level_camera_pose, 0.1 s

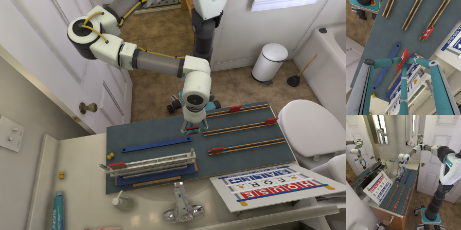R 49 727 317, 0 100 0, 16 0 -99, 3, tips 0 -11 198, 5 5 197, -3 5 197. Base. Camera 945, -4 88 47, 100 5 0
R512682329500600500516500401003t500500500i500500500m500500500 B500500500

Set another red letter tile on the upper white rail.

R501673323500600501516501401012t500517494i484488492m516487491
